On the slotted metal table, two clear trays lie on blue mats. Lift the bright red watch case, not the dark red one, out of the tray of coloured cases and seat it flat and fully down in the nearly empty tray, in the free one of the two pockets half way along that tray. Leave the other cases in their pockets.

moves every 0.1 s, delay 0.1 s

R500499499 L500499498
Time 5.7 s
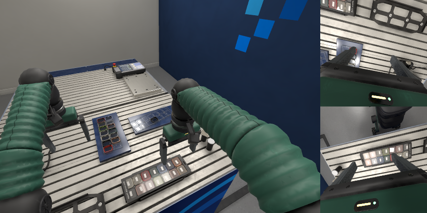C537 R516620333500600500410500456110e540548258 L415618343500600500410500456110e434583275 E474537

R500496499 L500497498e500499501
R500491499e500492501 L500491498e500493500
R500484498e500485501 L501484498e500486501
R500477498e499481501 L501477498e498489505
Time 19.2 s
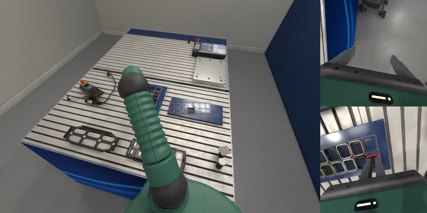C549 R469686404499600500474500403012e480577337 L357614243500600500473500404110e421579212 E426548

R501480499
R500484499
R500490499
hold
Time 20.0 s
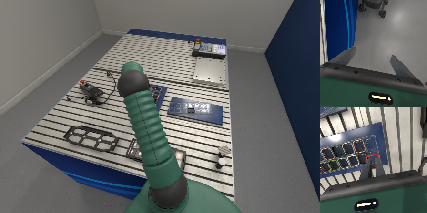C549 R469678404499600500473500404012e481574335 L357614243500600500473500404110e421579212 E426548

R538494506500517500500
R539494506500518500500
R539495506500519500500
R539495507500519500500
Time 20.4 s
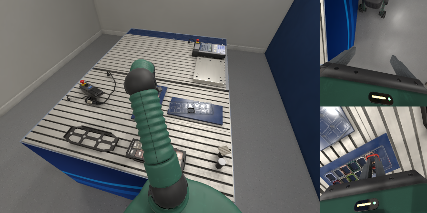C549 R485676408499600500449500414012e485573336 L357614243500600500473500404110e421579212 E426548

R539496507500518500500
R540497506501518500500
R539498506501518500500
R539499506500518500500
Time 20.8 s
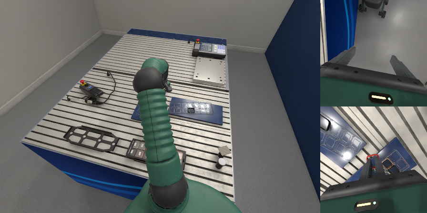C549 R502675411499600501427500432012e491574339 L357614243500600500473500404110e421579212 E426548

R538500507500519500500
R539500507500519499500
R539500506500518500500e512514511
R539501506501518500500
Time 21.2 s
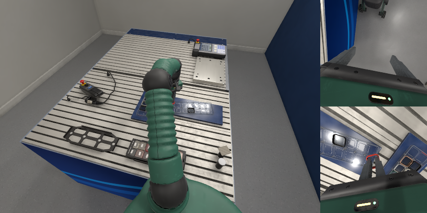C549 R518676415500600501411500455012e498578343 L357614243500600500473500404110e421579212 E426548

R539502507501518500500
R538503507501518500500
R538504506500518500500
R538505506500518500500
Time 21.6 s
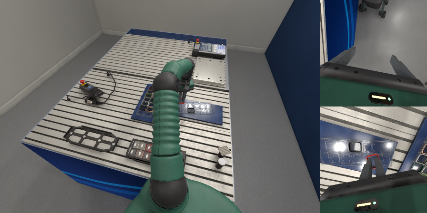C549 R535678418500600501402500481012e505585348 L357614243500600500473500404110e421579212 E426548

R536505506501517500500
R532504505501515499500
R519501502501509499500
R506499500501503500500
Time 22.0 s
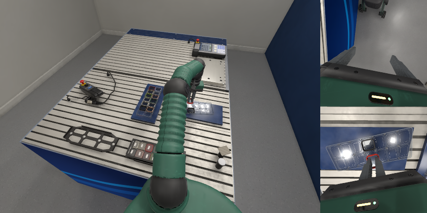C549 R549681421501600501400500504012e514594351 L357614243500600500473500404110e421579212 E426548

R500498499
hold
hold
R502504499
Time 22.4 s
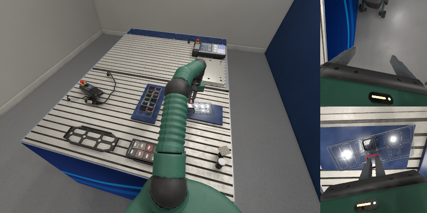C549 R550680421500600501400500505012e515595351 L357614243500600500473500404110e421579212 E426548

R503509499
R502512499500501500500
R502512498
R501511498
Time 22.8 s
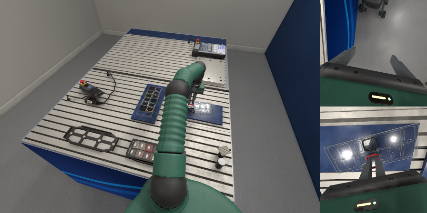C549 R550685421500600501400500506012e516597352 L357614243500600500473500404110e421579212 E426548

R501509498
R501507499
R500506499
R500504499
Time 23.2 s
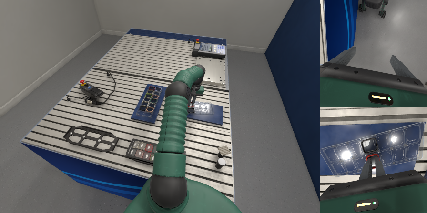C549 R550690421500600501400500506012e516599353 L357614243500600500473500404110e421579212 E426548

R500502498
hold
hold
R501500499
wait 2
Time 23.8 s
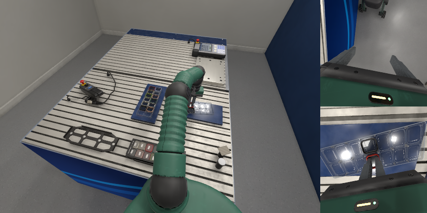C549 R550691421500600501400500506012e516600353 L357614243500600500473500404110e421579212 E426548

R500500499500500500494
R500500499500500500494
R501499499500500500495
hold
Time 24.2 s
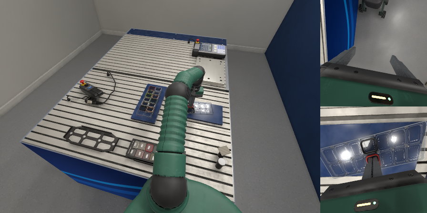C549 R550691421500600501400500506002e516600353 L357614243500600500473500404110e421579212 E426548

hold
R500495499
R500491499
R500485498
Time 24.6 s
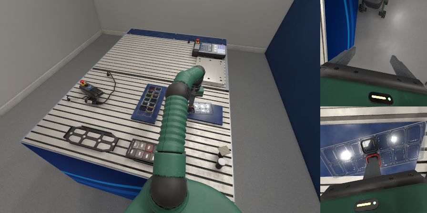C549 R550690421500600501400500506000e516600353 L357614243500600500473500404110e421579212 E426548

R500479498
R500471497
R501464496500500500538
R500459494
